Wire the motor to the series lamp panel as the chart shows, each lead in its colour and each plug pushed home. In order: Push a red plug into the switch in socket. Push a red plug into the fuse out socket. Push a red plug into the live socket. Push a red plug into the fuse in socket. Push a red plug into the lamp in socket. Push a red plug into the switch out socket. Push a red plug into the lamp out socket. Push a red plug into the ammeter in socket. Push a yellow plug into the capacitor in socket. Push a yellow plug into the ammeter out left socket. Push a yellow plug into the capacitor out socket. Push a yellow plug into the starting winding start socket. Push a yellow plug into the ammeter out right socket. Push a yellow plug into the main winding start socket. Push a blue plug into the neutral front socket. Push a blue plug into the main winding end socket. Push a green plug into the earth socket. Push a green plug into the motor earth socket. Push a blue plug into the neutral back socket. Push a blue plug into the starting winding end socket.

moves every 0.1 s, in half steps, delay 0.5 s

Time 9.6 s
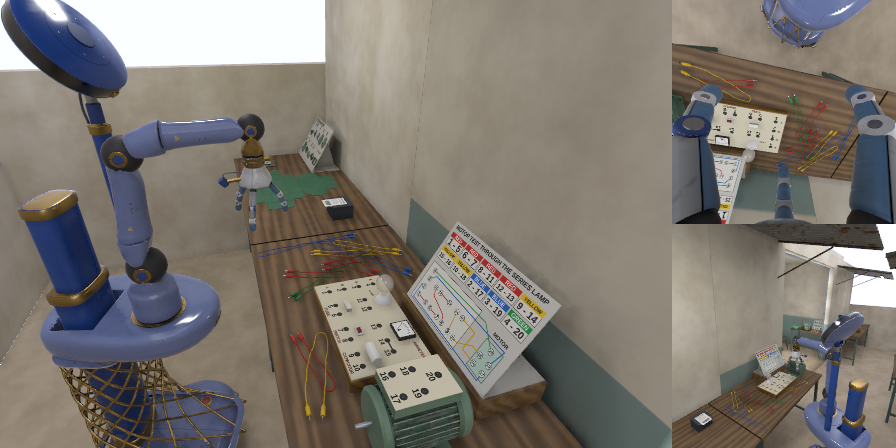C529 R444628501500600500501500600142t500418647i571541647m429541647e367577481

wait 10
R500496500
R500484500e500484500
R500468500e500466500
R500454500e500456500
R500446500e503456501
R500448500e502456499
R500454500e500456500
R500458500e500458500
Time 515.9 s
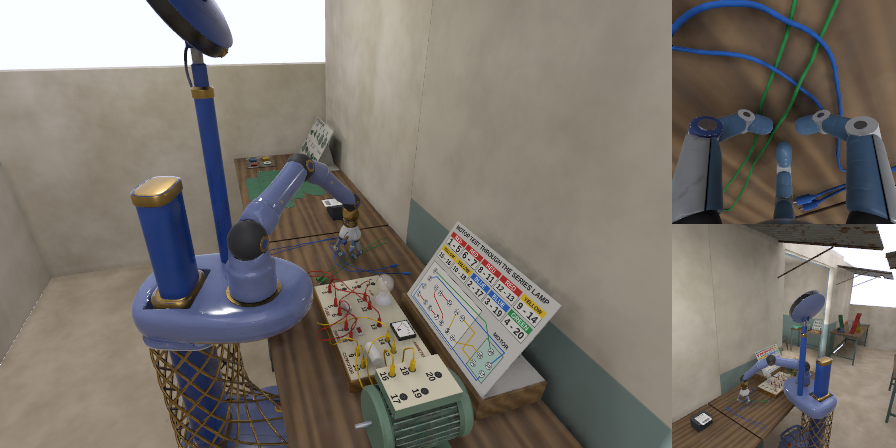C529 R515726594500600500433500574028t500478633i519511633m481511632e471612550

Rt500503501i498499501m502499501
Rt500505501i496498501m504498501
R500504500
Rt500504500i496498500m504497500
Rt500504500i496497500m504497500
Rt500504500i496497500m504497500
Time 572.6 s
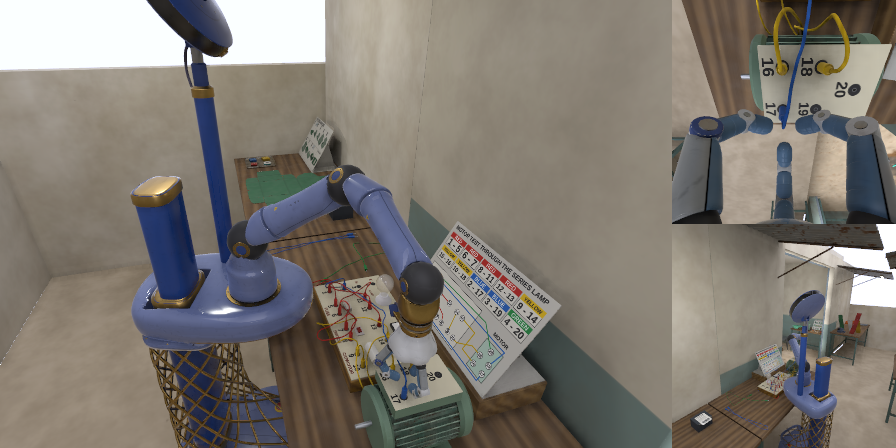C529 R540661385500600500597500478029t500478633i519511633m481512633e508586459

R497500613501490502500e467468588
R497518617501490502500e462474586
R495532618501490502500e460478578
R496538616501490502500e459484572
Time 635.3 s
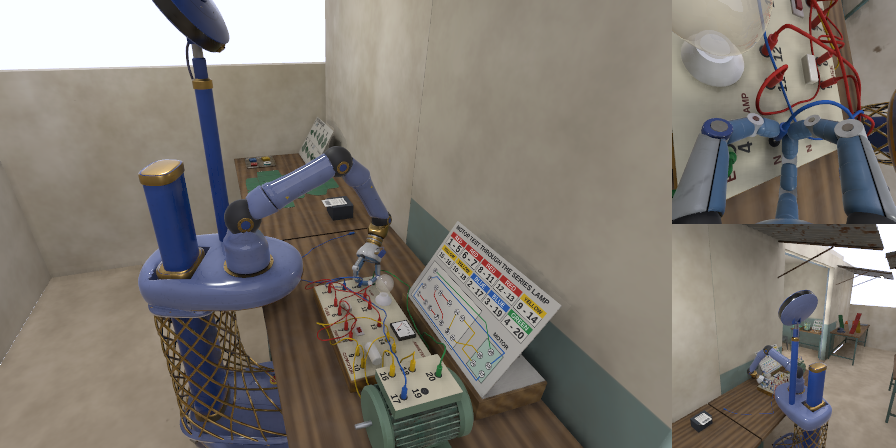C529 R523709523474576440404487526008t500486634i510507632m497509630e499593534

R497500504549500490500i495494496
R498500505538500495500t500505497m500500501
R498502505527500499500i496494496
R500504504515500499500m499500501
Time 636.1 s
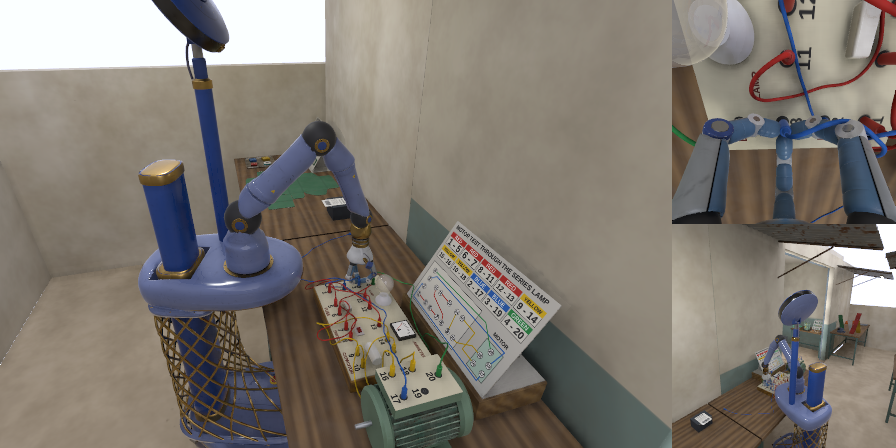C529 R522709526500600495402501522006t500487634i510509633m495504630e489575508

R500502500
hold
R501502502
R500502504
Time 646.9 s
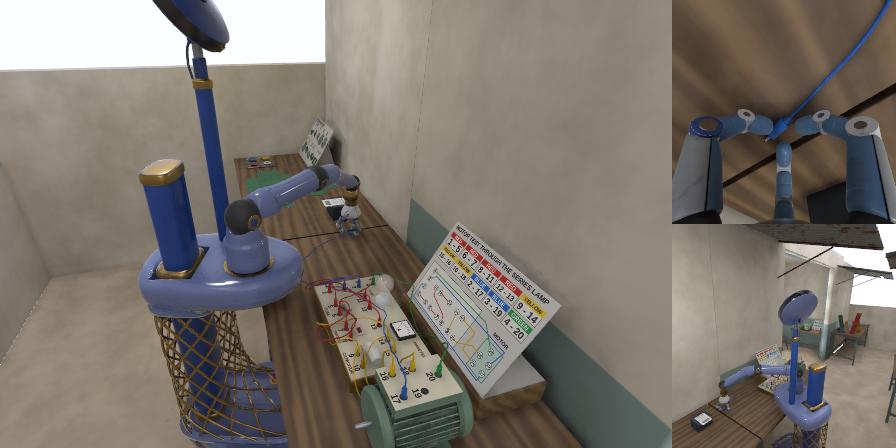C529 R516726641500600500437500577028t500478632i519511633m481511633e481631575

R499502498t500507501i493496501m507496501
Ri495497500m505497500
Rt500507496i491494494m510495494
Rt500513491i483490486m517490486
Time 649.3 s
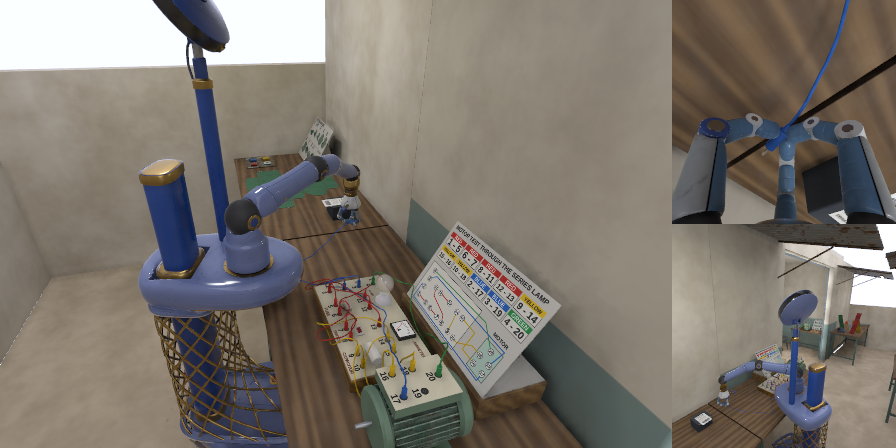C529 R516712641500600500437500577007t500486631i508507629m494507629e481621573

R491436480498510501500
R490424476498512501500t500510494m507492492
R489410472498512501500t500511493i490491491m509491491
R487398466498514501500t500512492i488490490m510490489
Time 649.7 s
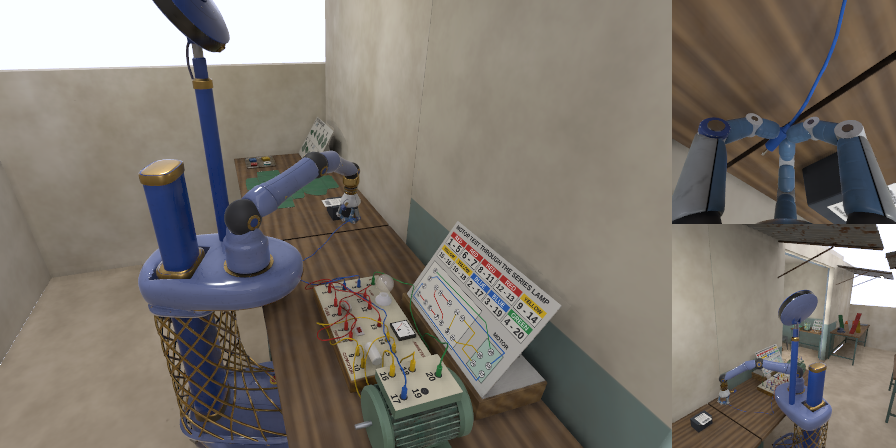C529 R516707639500600501439500579007t500486631i508507629m494507630e481614572

R483386464498518501500t500513491i488489489m511489488
R483376464498520501500
R482368462498520501500
R481364465498520501500
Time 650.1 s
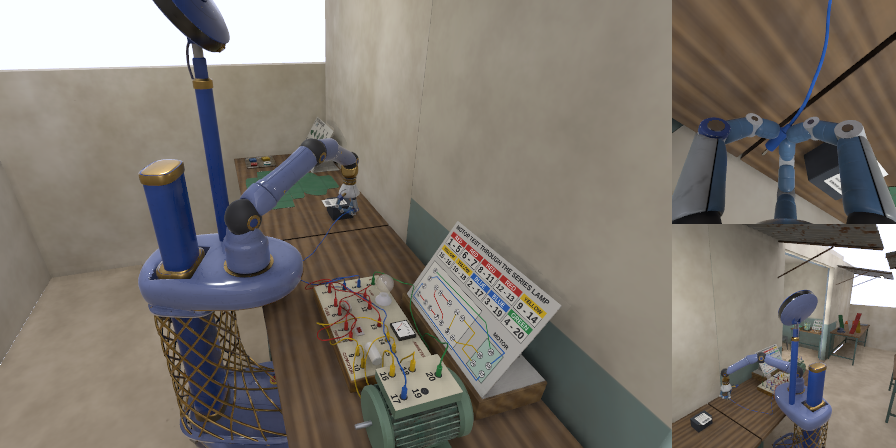C529 R514691634501600500445500584007t500486631i508507629m494507630e479599566

R480364467500522500500
R481364469503522501500
R481364469504520500500
R480362472507520496500
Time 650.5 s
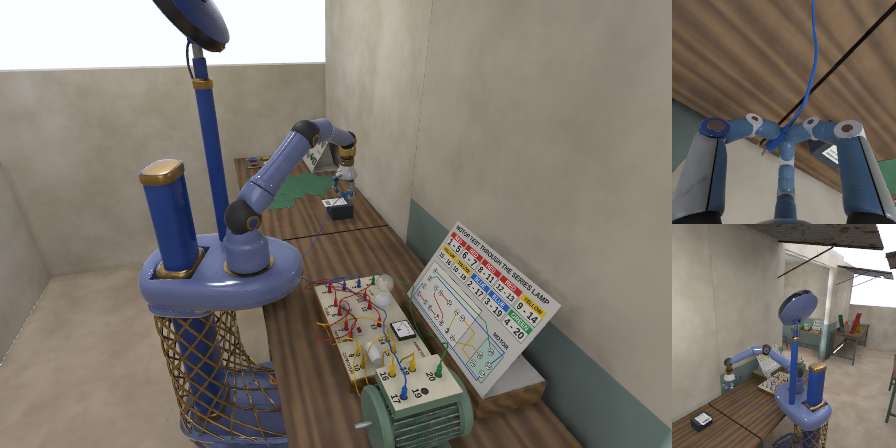C529 R510665627501600500458500591007t500486631i508507629m494507630e473582557

R480364475511522494500
R479360477514522492500
R482362478517522493500
R481368481519520492500
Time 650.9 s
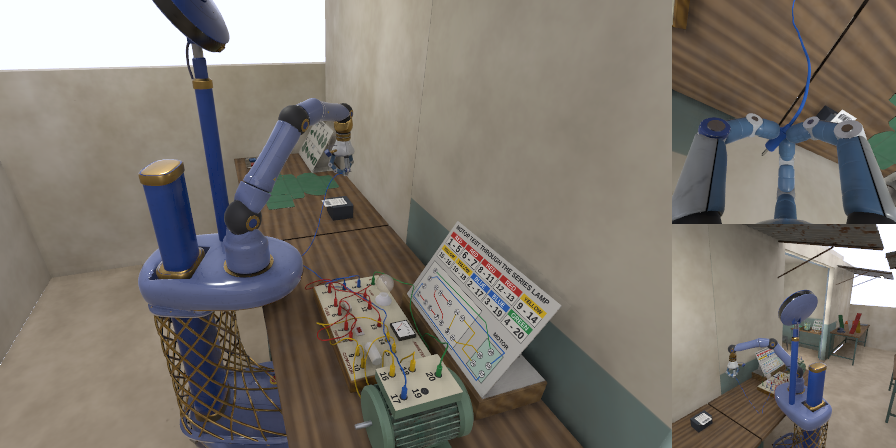C529 R506636620502600503472498596006t500486631i508507629m494507630e465569547

R481378481520518491500
R482390483520516491500
R485402485519514492500t500511493i490491491m509491490
R489418488517512493500t500512492i489490490m510490489
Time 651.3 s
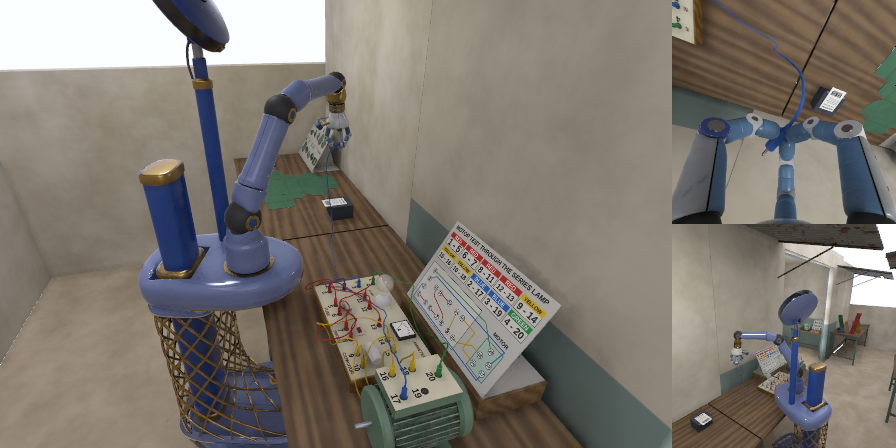C529 R502610615508599511486490598006t500486631i508507629m494507630e459563540

R490428490518510495500i488489489m511490488
R490442490516508496500t500509494i492492493m507492492
R494454492512508496500t500509495i493492494m506493494
R495468496507506496500
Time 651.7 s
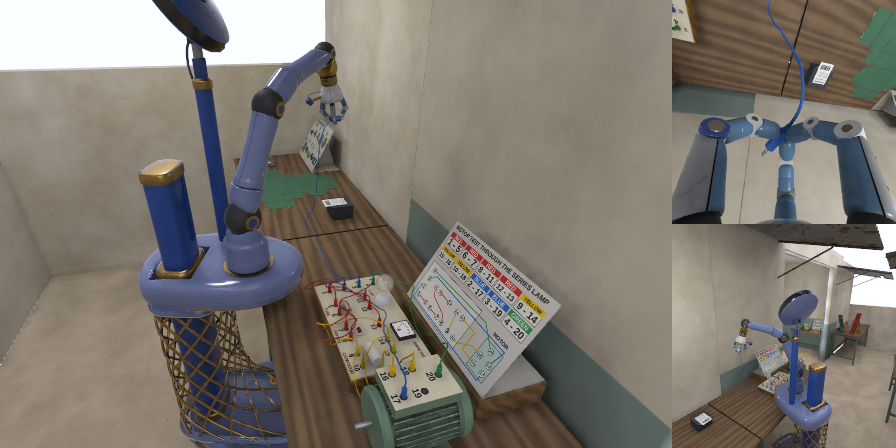C529 R498585612516596525497476597006t500486631i508507629m494507630e452558533

R496480497505502497500m506492493
R499490498
hold
hold
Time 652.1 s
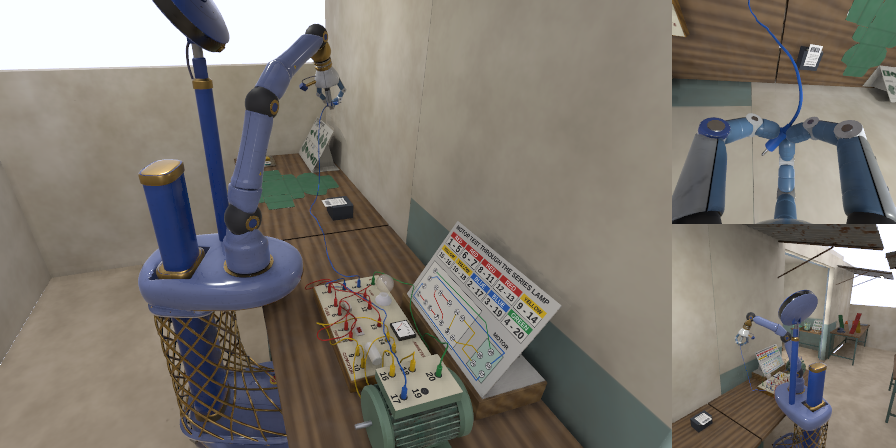C529 R496570610522591535504464593007t500486631i508507629m494507630e448555528

hold
hold
hold
Rt500509494i494493494m505493493
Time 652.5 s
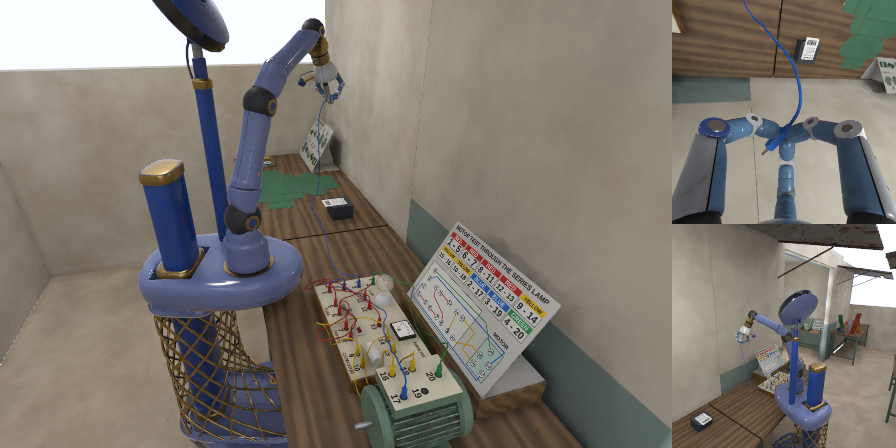C529 R496567609524590537504461592007t500486631i508507630m494507630e447555528

hold
hold
hold
B501495500
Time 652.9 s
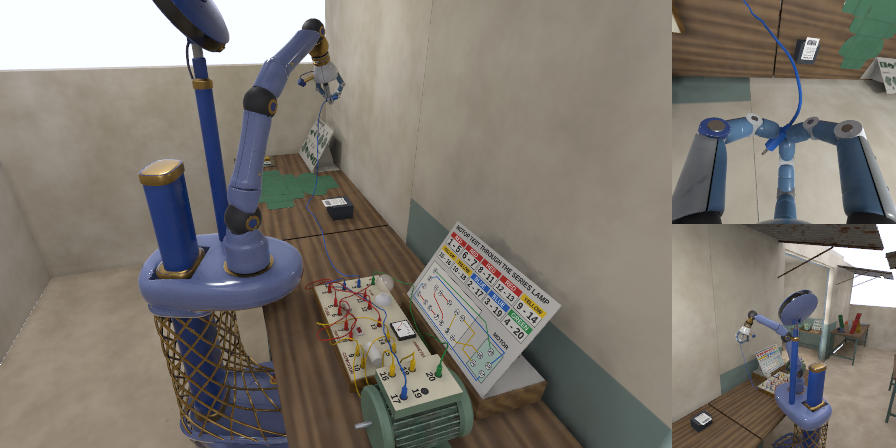C529 R496567609524590537504461592007t500486631i508507630m494507630e447555528

Ri493492494m506492493 B504483500
B507469500
B510457500
B513449499
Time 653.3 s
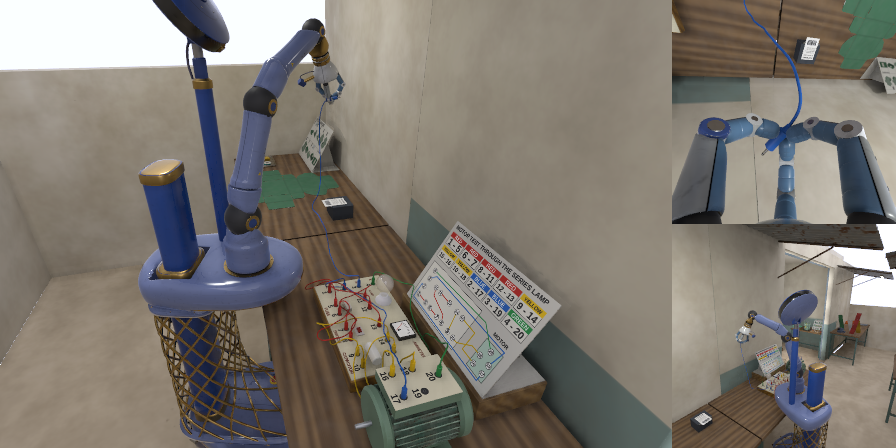C529 R496567609524590537504461592007t500486631i508507629m494507630e447555528

B514443499
B514442500
B513444500
B512451500
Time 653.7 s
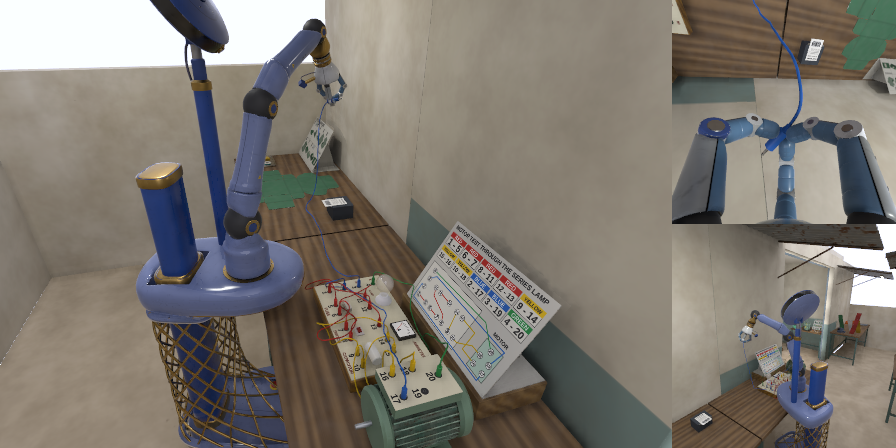C529 R498567598524590537504461592007t500486631i507507629m494507630e449555516

B510460500
B507471500
B503486499
hold
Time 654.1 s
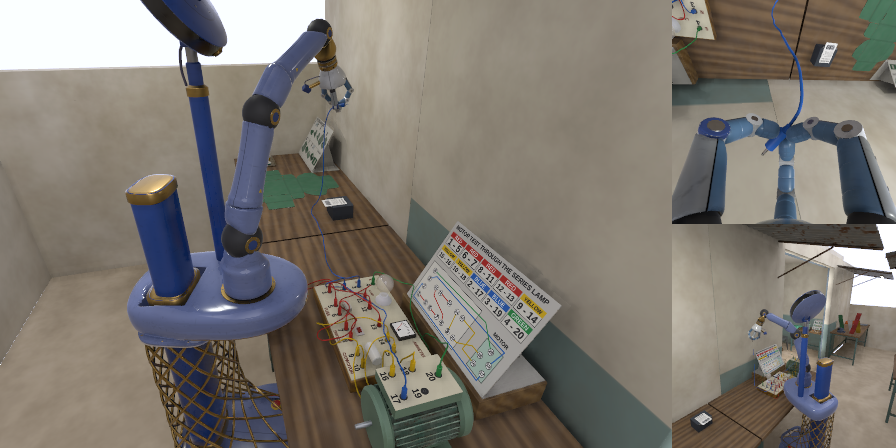C529 R503567575524590537504461592007t500486631i507507629m494507630e453555497

hold
hold
R500498496
hold
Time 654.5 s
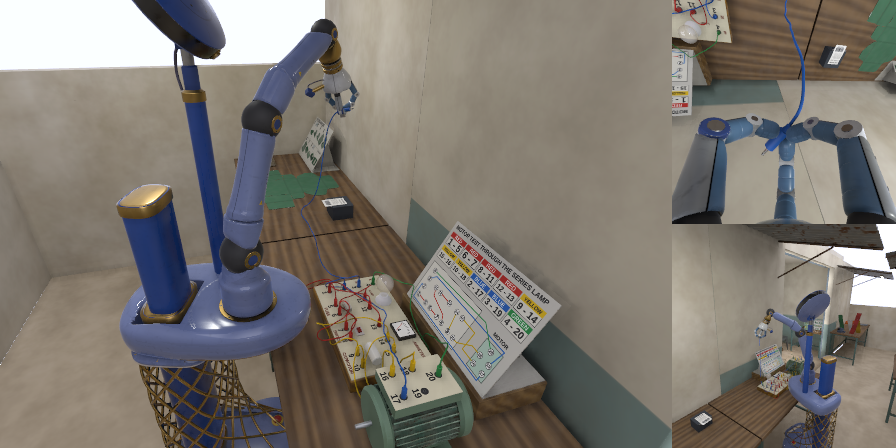C529 R506567559524590537504461592007t500486631i507507629m494507630e457555479

hold
hold
hold
hold
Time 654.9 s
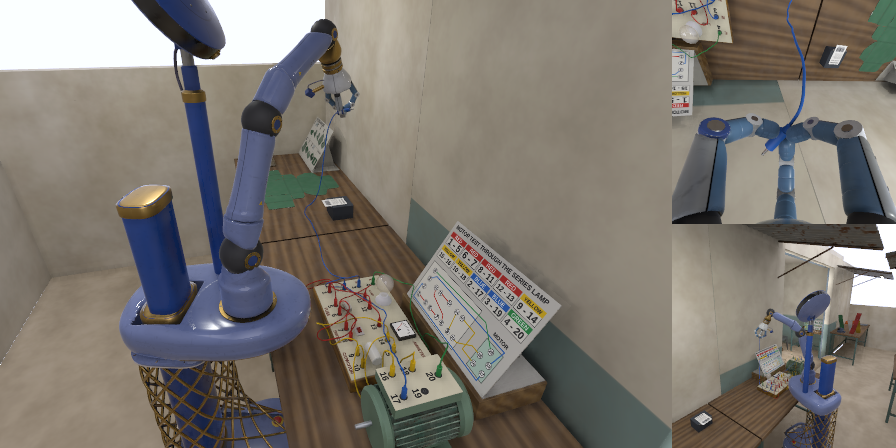C529 R506567560524590537504461592007t500486631i507507629m494507630e457555479

hold
hold
hold
R503500494
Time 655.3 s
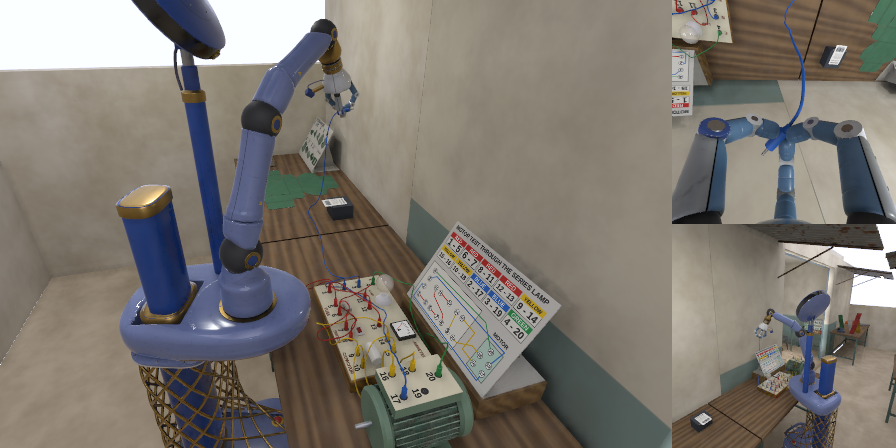C529 R506567560524590537504461592007t500486631i507507629m494507630e457555479

R508500489500502500500
R515500481498504501500
R520502474498506501500
R528502463497508499500
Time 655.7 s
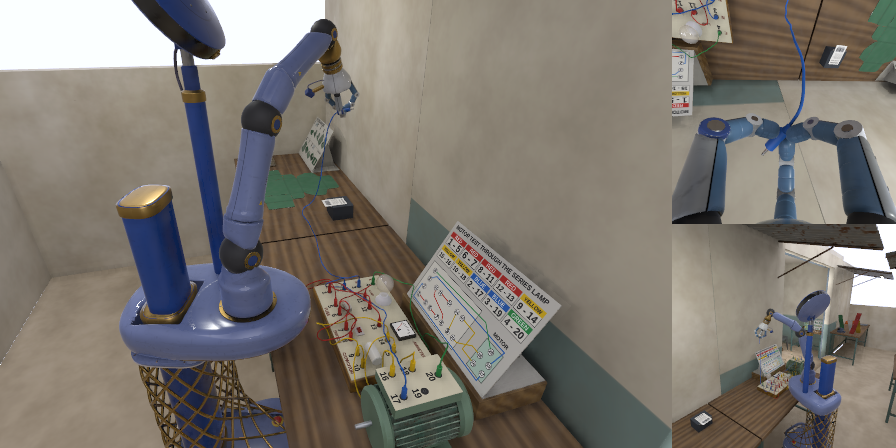C529 R506567560524590537504461592007t500486631i507507629m494507630e457555479

R534502453497510499500
R540502443497512499500
R545504435496514500500
R554504426496516500500
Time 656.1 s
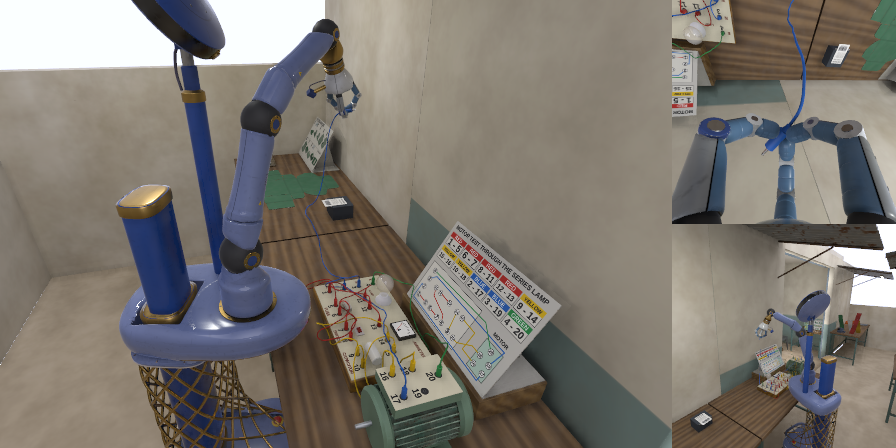C529 R509567557524590535507462592007t500486631i507507629m494507630e457555477

R559506419496518500500
R565506409496520500500
R569508400493522499500i494491494m506492494
R570512393494524501500t500511492i492490492m508491492
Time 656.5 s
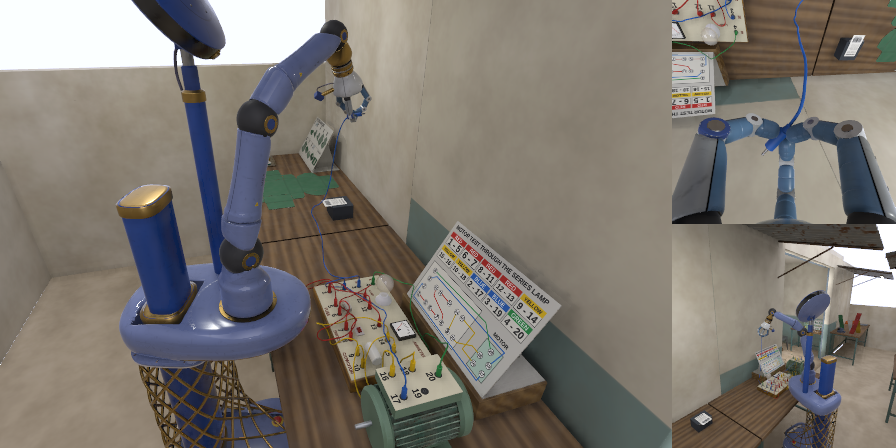C529 R518568545528591531515464592007t500486631i507507629m494507630e455553472

R569516386494524501500t500512491i490490490m509490490
R560520384493524504500t500514490i488489489m511490488
R555526382494524506500
R551530382494524506500t500513491
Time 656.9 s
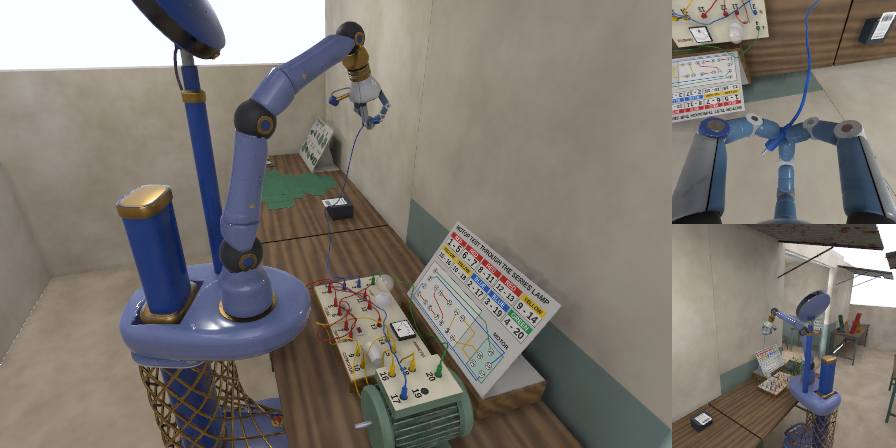C529 R531570526531592524528467590007t500486631i508507629m494507630e456553468

R543532382493524508500i489489489m511490489
R533538380494526510500
R528542378495526512500
R519546379495524512500
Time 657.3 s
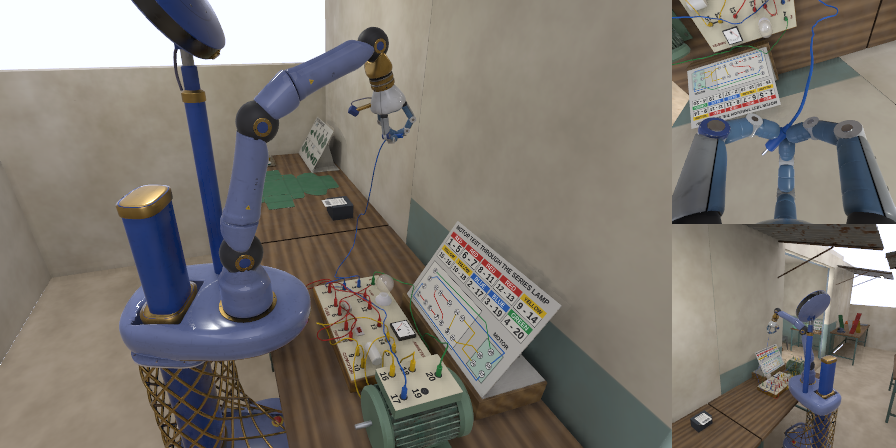C529 R545574501532593515544471585006t500486630i508507629m494507630e458553465

R514550377496522514500
R507552381497522515500
R502554385497522515500
R499552396496520514500
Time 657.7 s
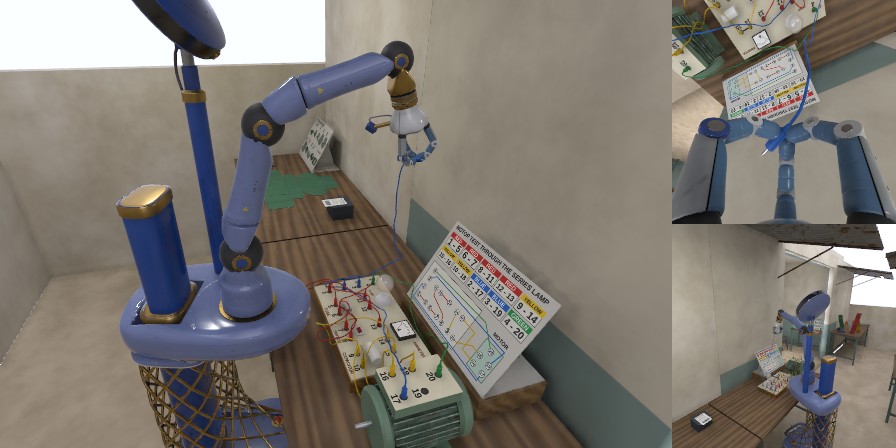C529 R553582475527596507561478576006t500486631i508507629m494507630e462554462

R497548404498518513500
R498542415499518512500
R498538424498516510500t500509494i493491493m506492493
R497532436498512508500i494492494m505493494
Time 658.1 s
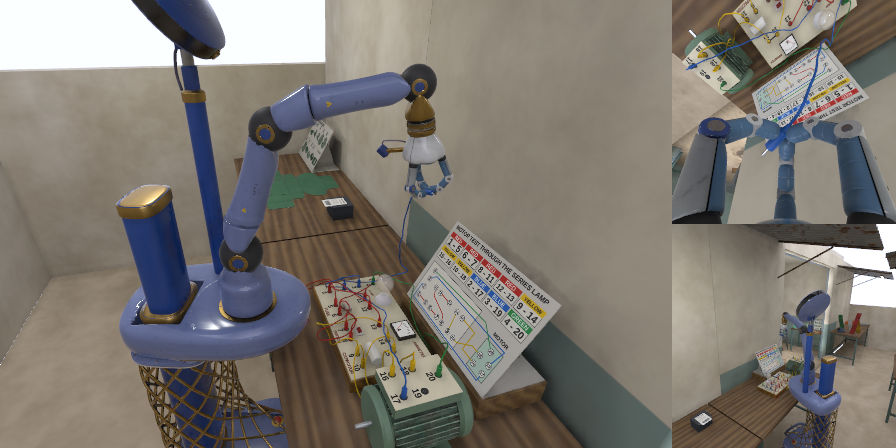C529 R555594449517599501574486566006t500486631i508507629m494507630e467555458

R498526445499510507500
R499522455500508504500
R499518464500506504500
R498512476499504503500
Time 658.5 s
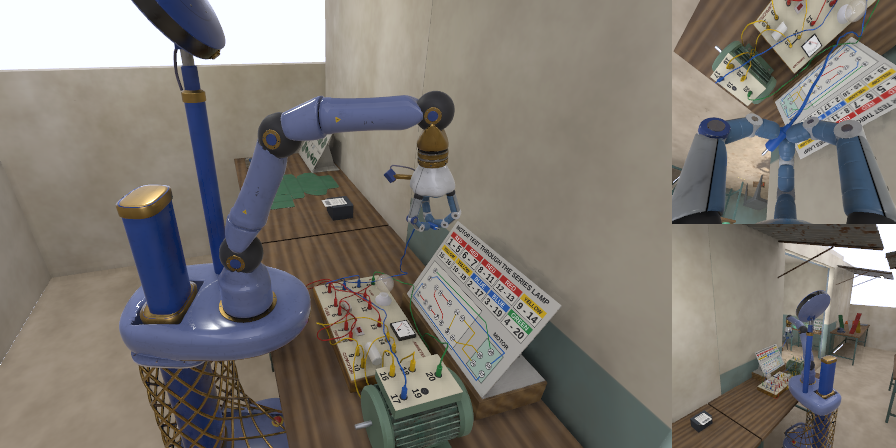C529 R554603430509600499583493556006t500486631i508507629m494507630e473558454

R500508482500504500500
R498516488505506497500
R498528488511510494500
R500552479522516486500
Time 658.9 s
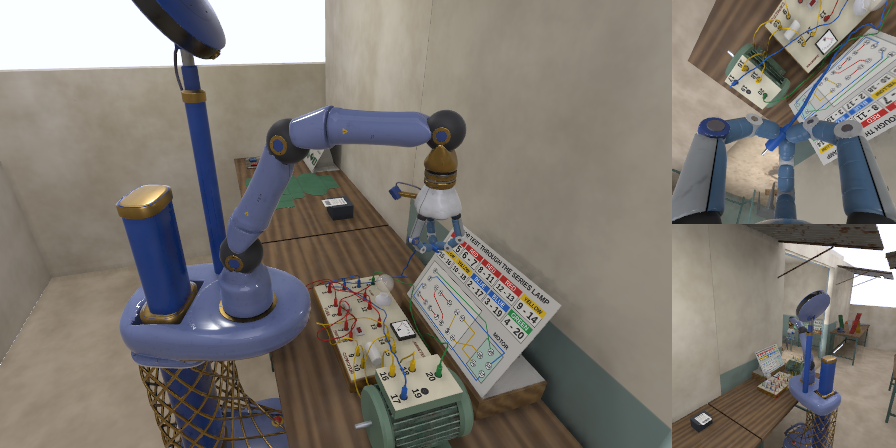C529 R554608420504600499586497550007t500486631i508507629m494507630e477560450

R500576470533524480500i493491493m507492493
R498598462542530477500t500511493i491490492m508491491
R498610458550534475500t500513491i490489490m510490489e508512455
R499616455556536477500i489489489m511490488
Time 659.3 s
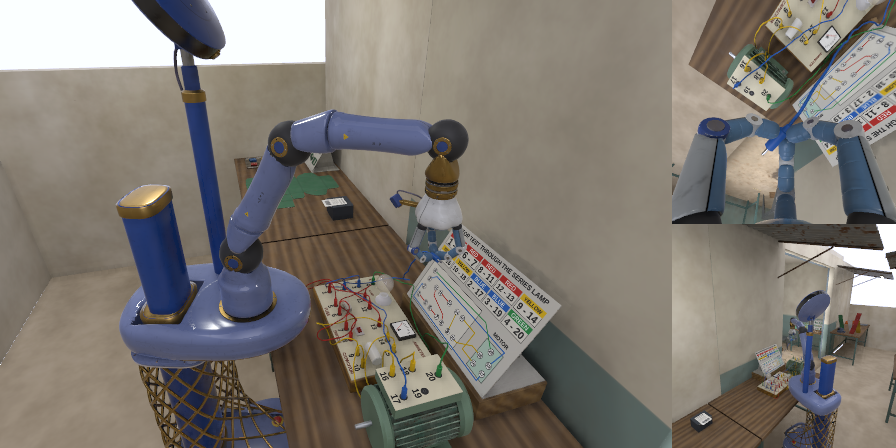C529 R554611417505600501588495547007t500486631i508507629m494507630e477560449

R498616454557534479500
R497616456559530482500
R498612458558528485500
R499598464548522488500
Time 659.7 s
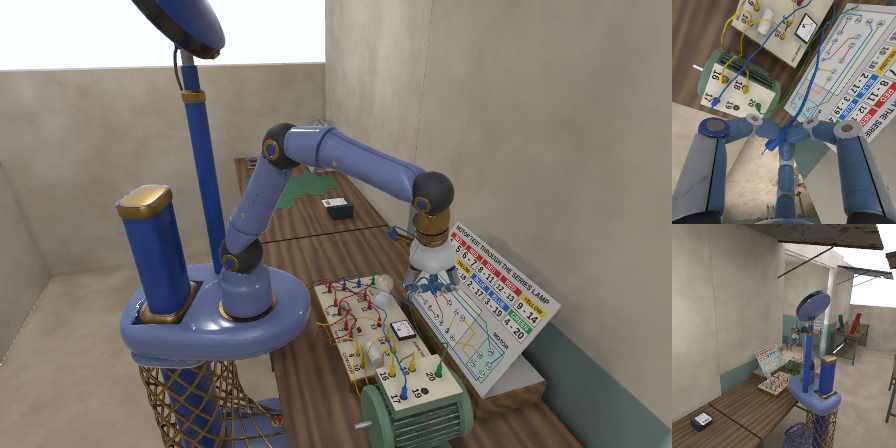C529 R554629412520595524593473526007t500486631i507507629m494507630e476560444

R498578474536516492500
R497552486522508495500
R501528493510504497500t500513493i488490490m511490490
R502512499t500510495i491492493m508492493
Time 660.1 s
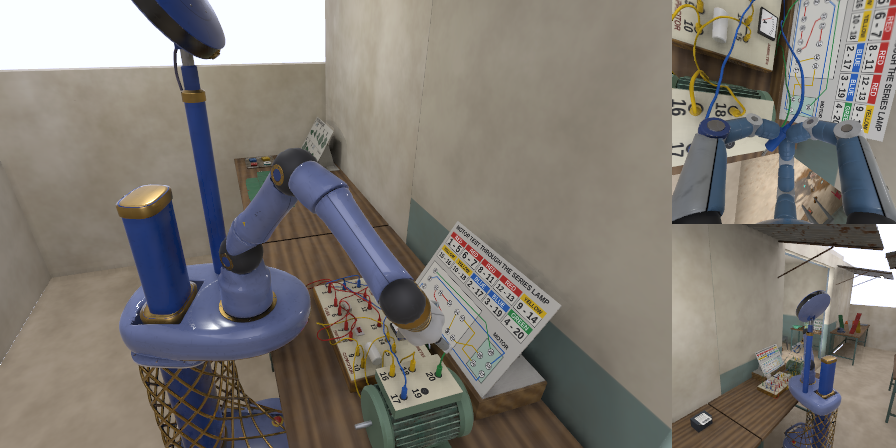C529 R555656402543571556590458485006t500486631i507507629m494507630e484572423

R501504502502502499500
Ri491492493
Rt500510495i492492493m507492493
Ri492493494
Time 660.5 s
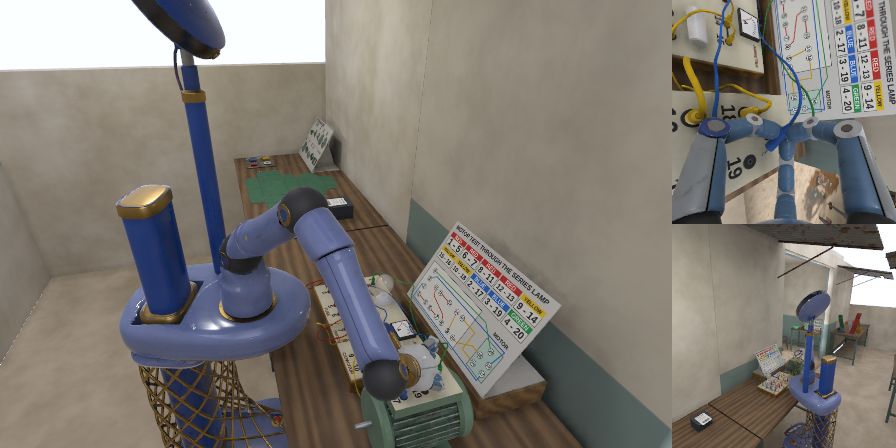C529 R555668398549558565586459471006t500486631i507507629m494507630e487583412

Rm507493494
Rt500509495i493493494m506493494
hold
R499500498t500508496i494493495m505493495
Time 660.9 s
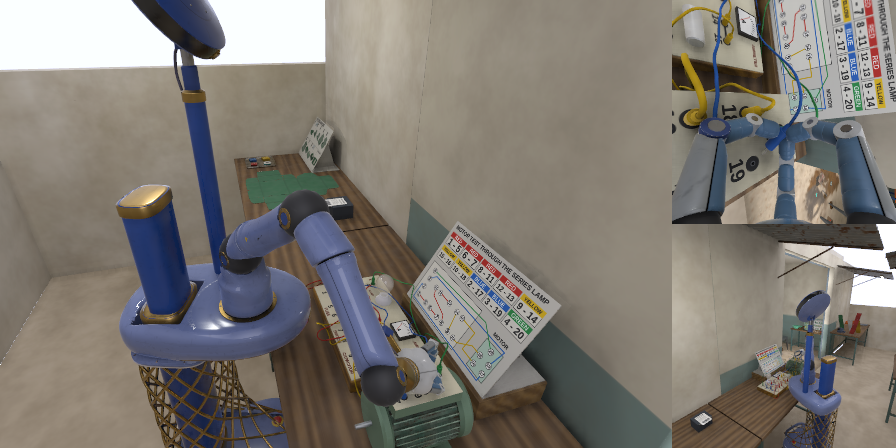C529 R555668399550557565586459470007t500486632i507507630m494507630e487583412

R496504493
R493508488
R490510485500498500500i495494496
R491510487m504494496
R497508490t500508496
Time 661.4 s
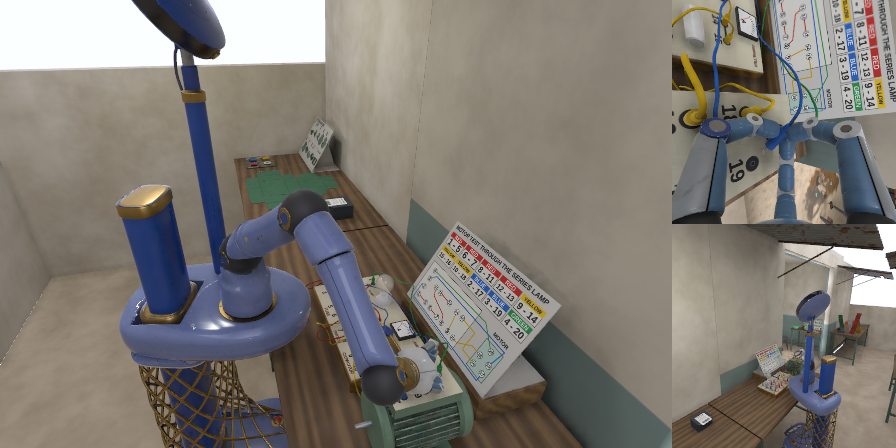C529 R555668399550557565586459470007t500486632i507507631m494507631e487583411

R505508497
R509508500
R510510502i496494496
R504508500t500507496
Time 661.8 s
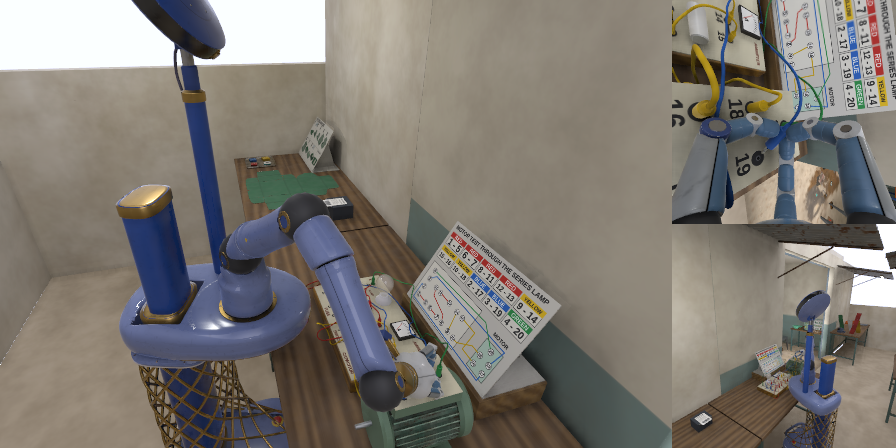C529 R553670396550557565586459470007t500486633i507507631m494507631e487585409

R502506499m503494496
Rt500508496i495494496m504494496
Rt500509495i494493495m505493495
Ri493493494m506493494
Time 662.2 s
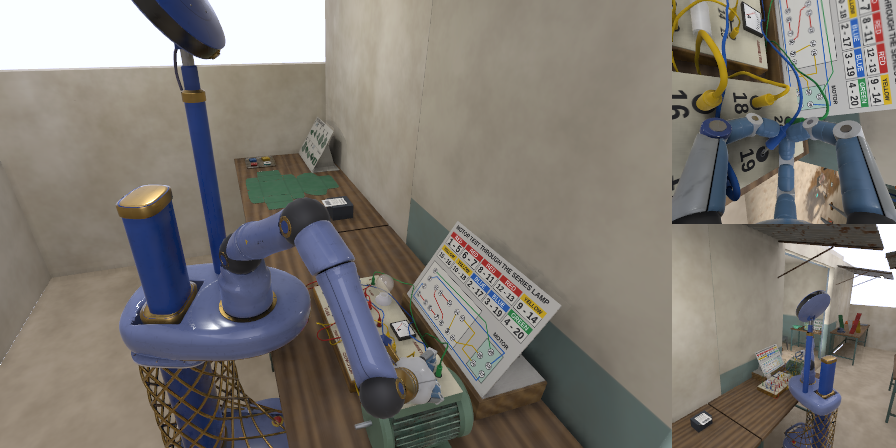C529 R554672395550557565586459471007t500486633i507507631m494507631e488587409

hold
hold
R498500496500504500500
R494498494501508502500
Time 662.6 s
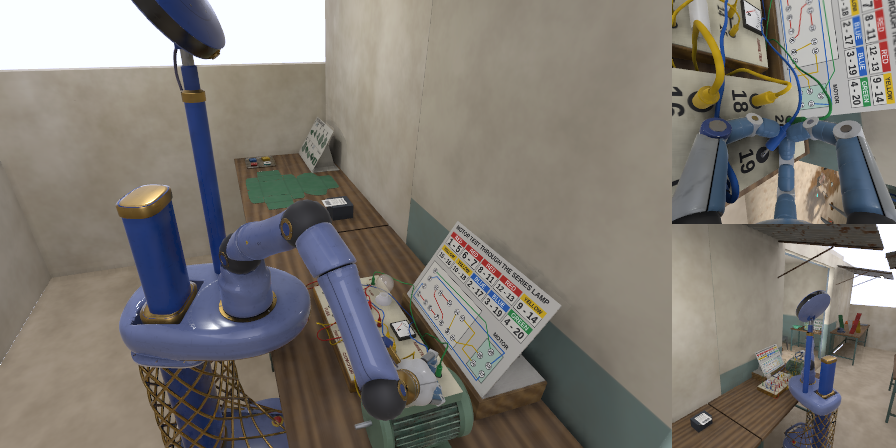C529 R555672395550558565586459471007t500486633i507508631m494507631e489587409

R490496490502512504500
R488496486505514509500
R486496482505512518500
R490496481503508528500i493493494m505493494
R493498483495506537500i492494494m504492495
R498498488484506542500t500508496i492494495e529492541
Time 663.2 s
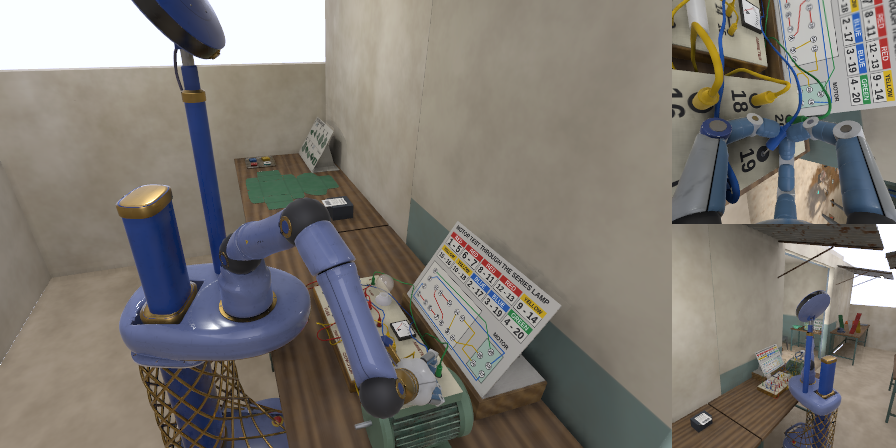C529 R554672395551558563586460468007t500486633i507508631m494507631e488586409

R502500490476506544500
R502500492473506544500
R502502495470508541500m501493497
R503502496466512538500t500508495i493495496
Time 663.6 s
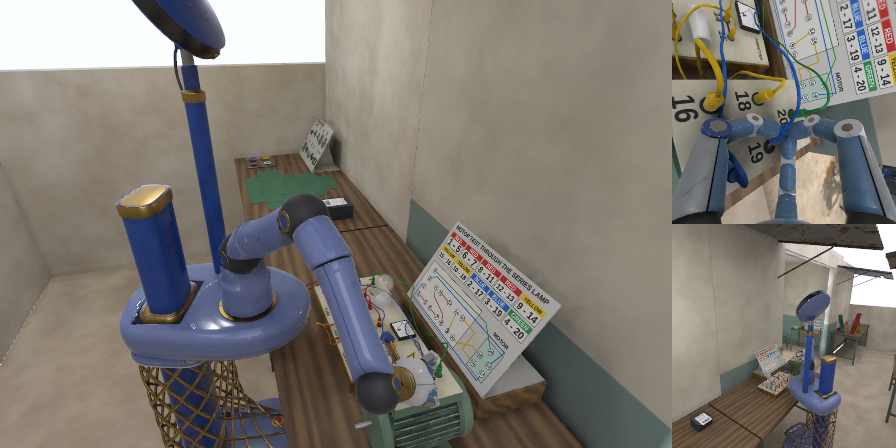C529 R552671392547564561588474460008t500486633i509507631m496509631e489584412

R504500498463512533500i494495496m500493498
R503500496461514530500t500507496m500494498
R501500497460516526500
R500502496462518522500m501498499
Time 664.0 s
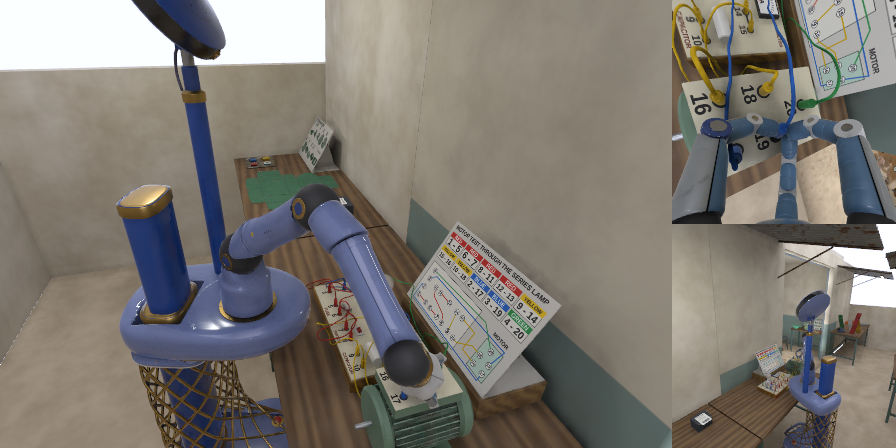C529 R552671390527584547591494458007t500486634i509507632m497508631e495582422

R501502493470518516500i494495496m501500500
R500502491479516511500t500506497
R498504492488508507500
R498504496t500505497i496493495
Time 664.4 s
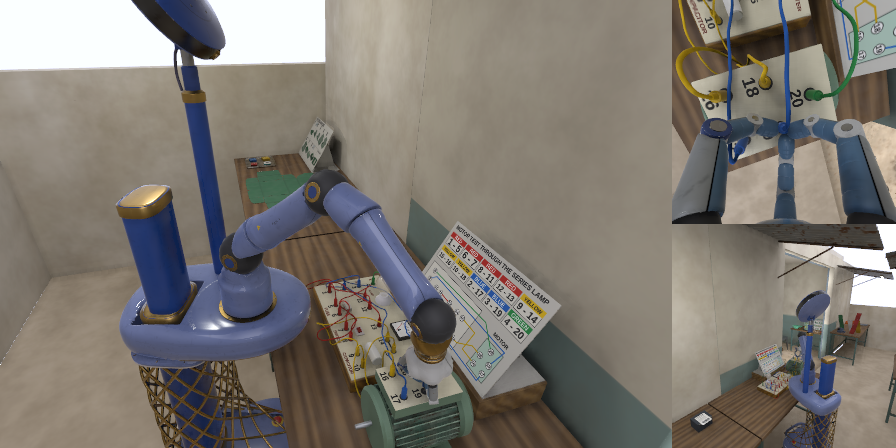C529 R552671389509597521586503450006t500486633i510507633m495504630e499579436

Ri496493496m500501500
Ri497493496
Rt500504498
Ri496492496m501500499
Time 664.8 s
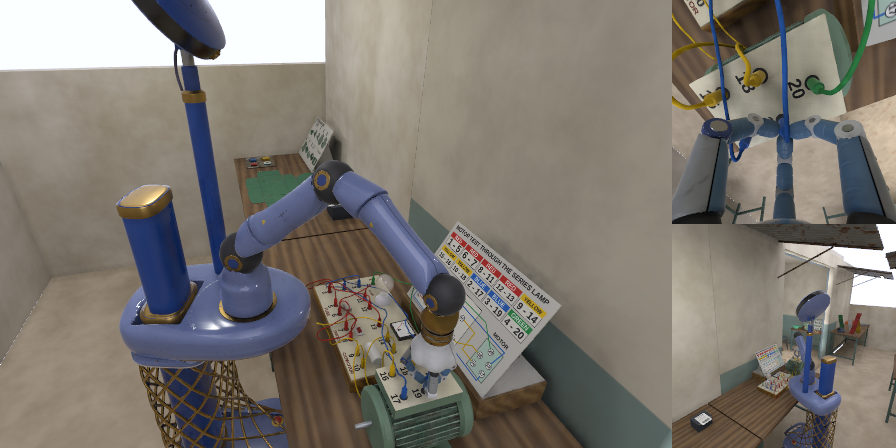C529 R552671388500600502580501439006t500487633i510509633m495504630e502579443

Rt500505497
Rm502500499
Ri496491495
hold
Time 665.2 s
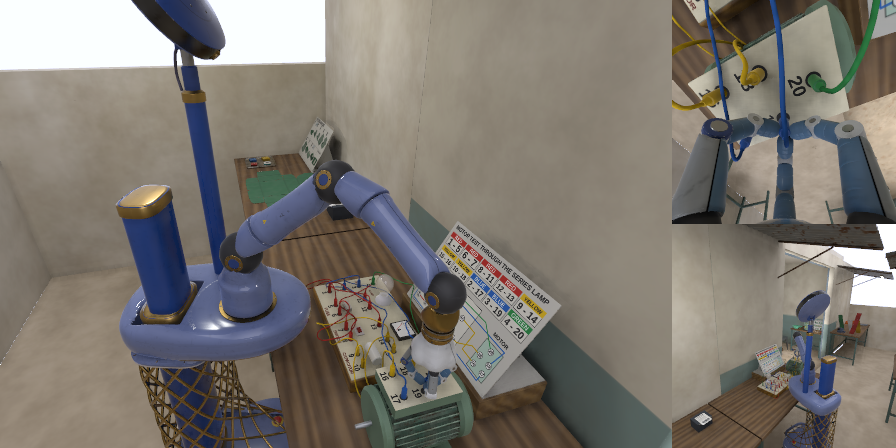C529 R552671387500600501580501439007t500487633i510509633m495505630e502579443

R496502497
Rm501501500
hold
R499504498
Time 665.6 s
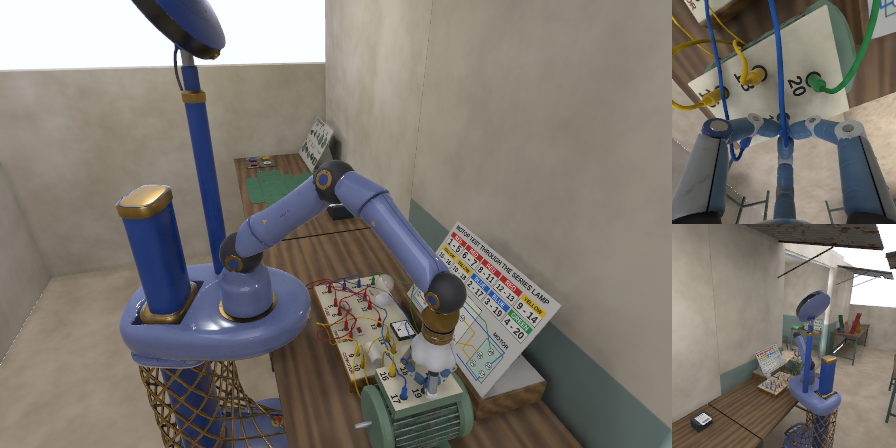C529 R552671387500600501580501439007t500486633i510509633m495505630e502579443

R499506498
Rt500506497m500497499
hold
hold
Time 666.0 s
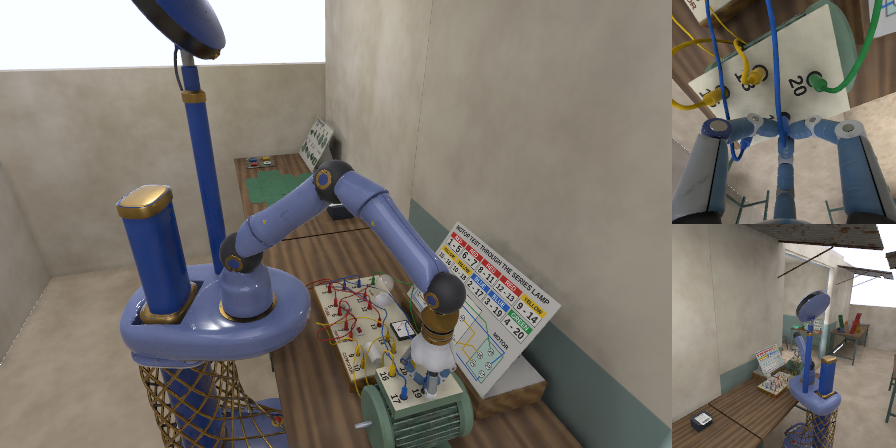C529 R552671387500600501580501439007t500486633i510508633m496505630e502579443

Rt500503499i497496498m501500500
R500498500t500500499i499500500m500501500
R500496500t500499500i501501500m499502500
R501492502t500498500i502501500m498502500
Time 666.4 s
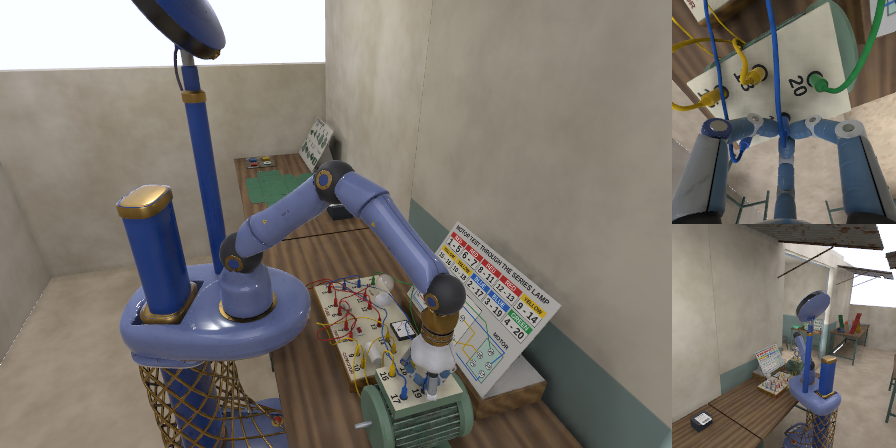C529 R552672387500600501580501439007t500486634i510508633m495505630e502580443

R500488504t500498500i503501500m498502500
R500484504t500497500i503501500m497502501
R500486504t500497499i504501499m493503501
R501490502i503500499m492503502
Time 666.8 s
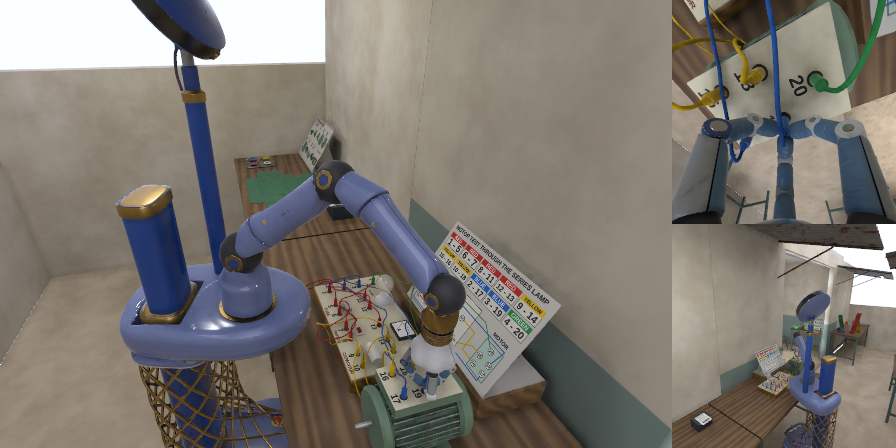C529 R552672387499600501580501439007t500486634i510509633m495505630e502579443

R501496502
Rm496501501
Rm498500501
Ri500499500
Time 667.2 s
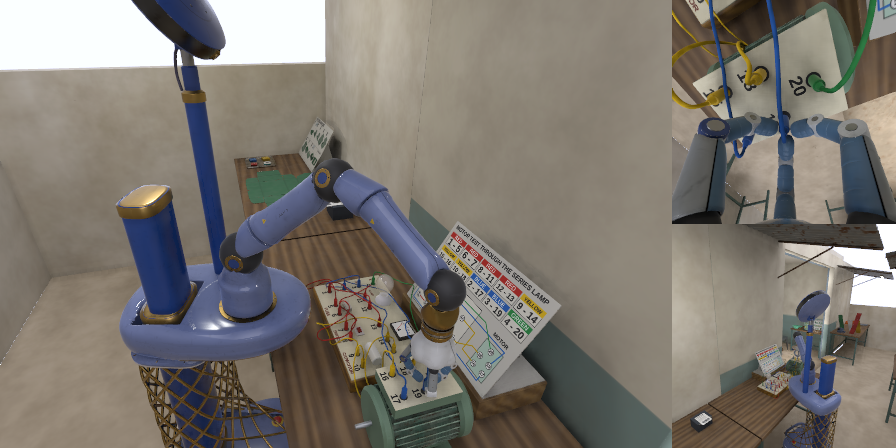C529 R552669388500600500580501439014t500483634i513510633m492507630e501578444

Rt500501500
hold
Rt500503500i498499500m502498500
R500498500t500505500i496498500m504497500
R501496502t500505500i496498500m504497500
